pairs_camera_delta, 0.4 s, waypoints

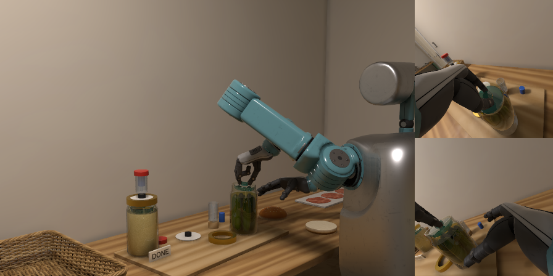R 223 196 1665, -78 41 -47, -55 -10 83, 96, tips 15 -12 123, 21 106 124, 4 106 125. L 123 144 1585, -14 91 39, 98 8 17, 10, tips 15 -29 124, 15 -61 125, 7 -45 63. Base. Camera 529, -1 -99 -13

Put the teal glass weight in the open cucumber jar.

R: position x=+0 y=+0 z=+0 | L: position x=-1 y=+17 z=+2 rotation rx=+0.1 ry=+0.0 rz=-0.1 grip=-10 thumb thumb_x=+2 thumb_y=-15 thumb_z=-4 index index_x=+2 index_y=+15 index_z=-5 middle middle_x=+0 middle_y=+0 middle_z=+0 | base forward=+0 left=+0 turn_left=+0.0
